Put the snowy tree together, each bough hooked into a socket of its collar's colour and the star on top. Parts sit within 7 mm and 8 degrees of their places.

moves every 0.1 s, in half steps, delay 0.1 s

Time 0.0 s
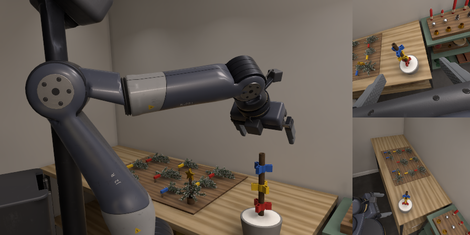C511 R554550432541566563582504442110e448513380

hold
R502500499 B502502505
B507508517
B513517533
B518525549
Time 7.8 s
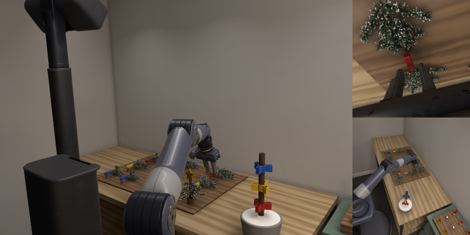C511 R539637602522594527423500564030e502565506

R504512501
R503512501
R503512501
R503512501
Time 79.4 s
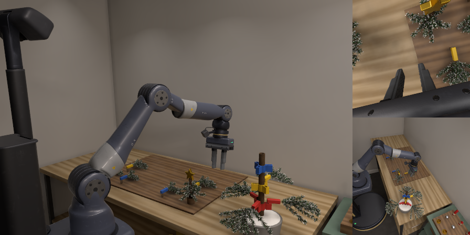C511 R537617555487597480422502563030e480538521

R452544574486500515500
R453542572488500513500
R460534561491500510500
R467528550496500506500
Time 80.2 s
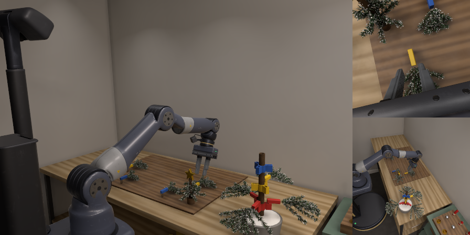C511 R522631579475591468422500563030e480556539

hold
hold
R492516488502502499500
R484534478
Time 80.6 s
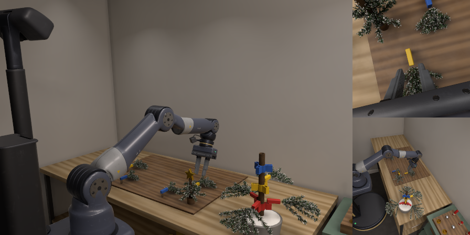C511 R522632579475592468422500563030e480556539

R486540477502502499500
R490538484
R492532488
R493524492
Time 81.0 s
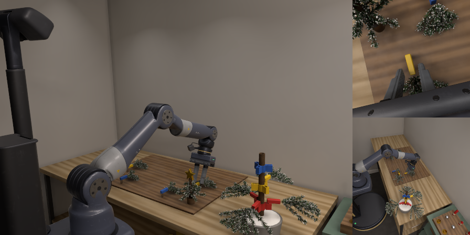C511 R519641575475592470423500564030e480554537

R496512495
hold
hold
R499498498500500500470
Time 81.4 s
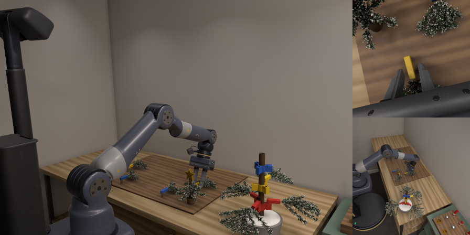C511 R519643575475592470423500564030e480554537

hold
hold
hold
hold
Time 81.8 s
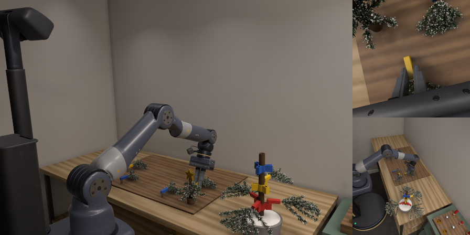C511 R519643575475592469423500564011e480554537

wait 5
R499496498
R499484498
R501472497
R511468490502494499500
R522468477502488499500
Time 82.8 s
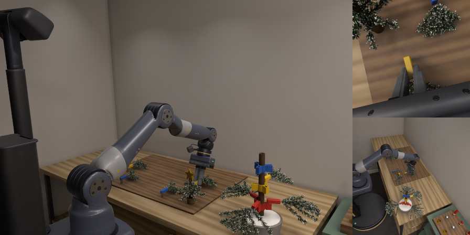C511 R519640575475592470423500564011e480552537

R531464468501480497500
R533462463503474497500
R532464465504472494500
R527470469506474494500
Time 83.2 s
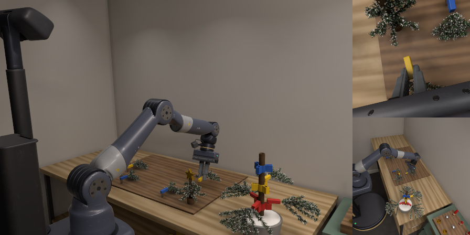C511 R525633569481593468415500552011e479548533

R521476476506480494500
R515480482505486496500
R507490491501492497500
hold
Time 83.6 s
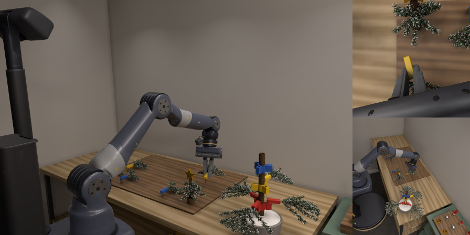C511 R530627563490595470408502538011e478541528

R499498498
hold
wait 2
R497500499
hold
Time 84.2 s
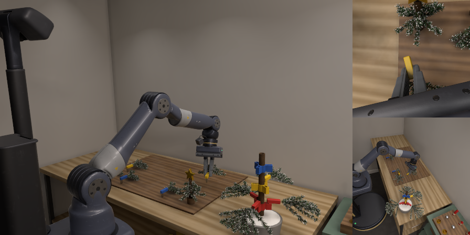C511 R530627563490595469407503538011e478541528

hold
hold
R512484481502492499500
R527470463502480499500
R536458447505466496500
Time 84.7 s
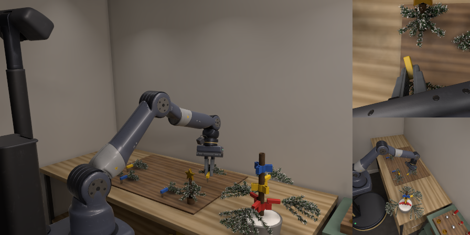C511 R532625561492595469406503534011e477541527

R539452442508456493500
R537446438513452489500
R535446437514450486500
R526446436514450485500
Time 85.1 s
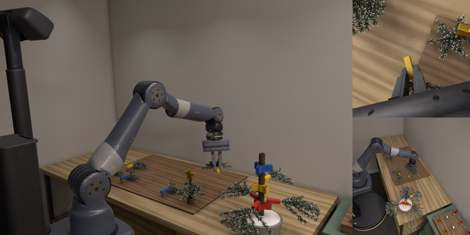C511 R541614547509597478400509497011e472527514

R519446434512448485500
R509448431506448487500
R504452427500448489500
R497458420493448492500
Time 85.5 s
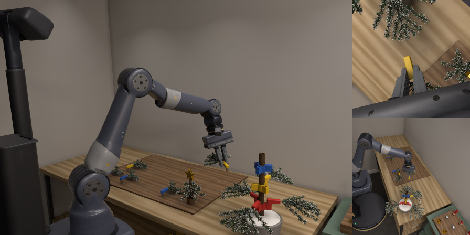C511 R544603532525596490410519460011e460516500

R495462415485448495500
R495468408480450498500
R498476405477452500500
R503482401477452500500
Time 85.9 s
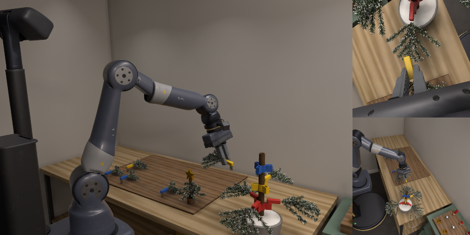C511 R543596515531594488429515431011e453512492

R510486401478450499500
R518490402483450500500
R524494407487452498500
R525496421490458497500
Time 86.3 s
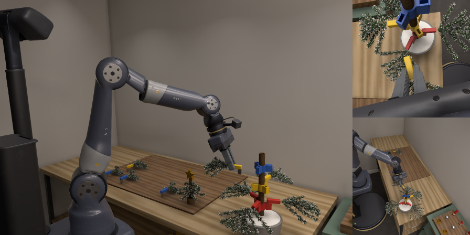C511 R546594493536592487459504409011e448509485

R525498438495466498500
R522502454497476499500
R515504471500488500500
R507502485500494500500
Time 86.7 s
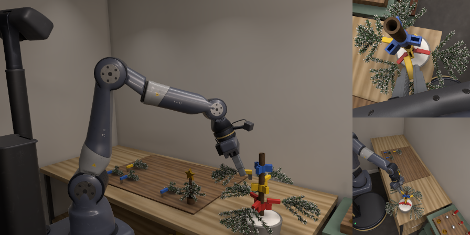C511 R551594481540592493480501402011e449509481

hold
hold
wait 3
R501500502
hold
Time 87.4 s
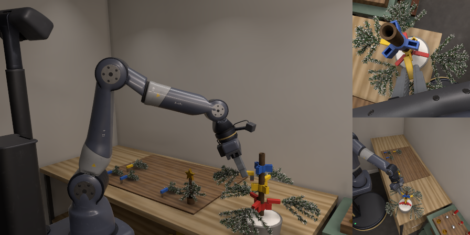C511 R552594480540592493482501402011e450510481

hold
hold
R504500499499500498500
R508500499
R508504499497500499500
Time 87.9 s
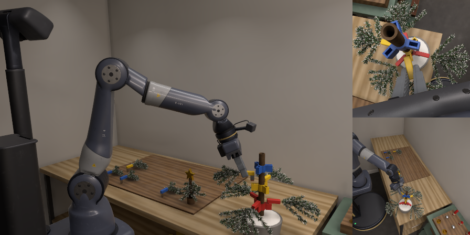C511 R552594480540591493482501402011e451510481

R504508501
R500512500
R498516501
R498520501
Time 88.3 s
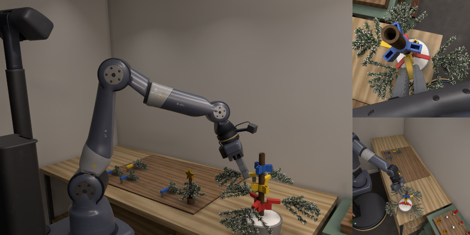C511 R554596480541591492482500402011e452510481

R500522500
R498520501
R497516499
R497508499
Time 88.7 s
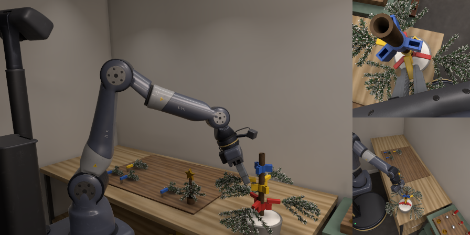C511 R554601480541591492482500402011e454511481

hold
R498502501
hold
R498502501501500502519
R498500501500500500500
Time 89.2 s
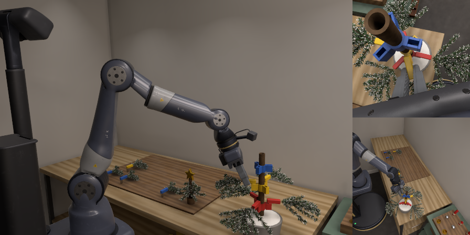C511 R554602480541591492482500402012e454511481

hold
R500496500
R499496498
R497490499
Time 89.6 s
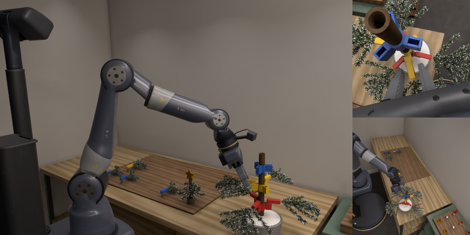C511 R554602480541591492482500402030e454511481

R494484502
R492472503
R487460507
R471448525502504499500
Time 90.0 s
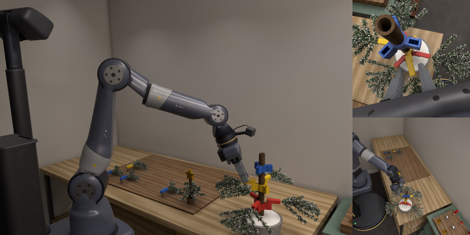C511 R552596481541591492482500402030e450510481

R455444548504510501500
R443456567508516504500
R438468581512522504500
R438482588517528505500
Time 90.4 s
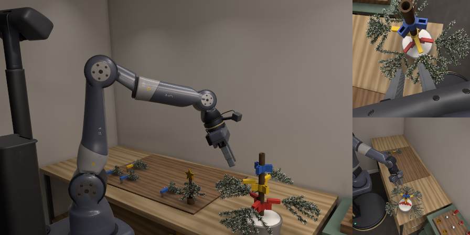C511 R542587492540592493473504404030e441508482

R438492594518530504500
R440502595519530506500
R442506595519530506500
R443510597522530507500
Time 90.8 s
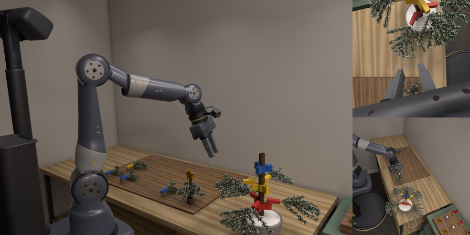C511 R529585512535593496452515413030e434507483

R444514598524528507500
R446518598524526507500
R446520598524526507500
R446522598524528508500
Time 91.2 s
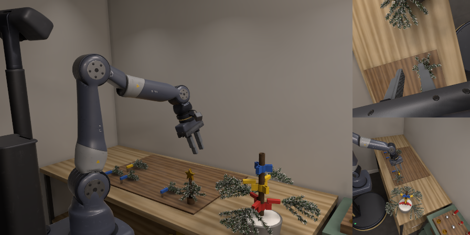C511 R517589534532595505435526429030e433507485

R447522597525528510500
R448526599525528510500
R448526599523528511500
R447528597521528512500
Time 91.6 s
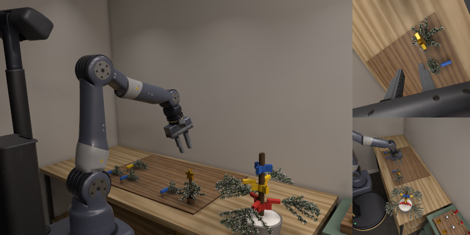C511 R504594558527595516418531452030e435507491

R447530595519528512500
R444532594517528513500
R444532592515528514500
R447532589511528513500
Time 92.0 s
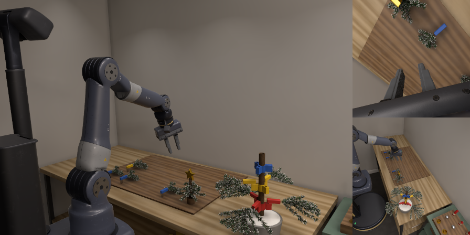C511 R493600576523595522409529472030e437509498

R444534588507528514500
R442532586505530515500
R437532586501530515500
R436534584498530513500
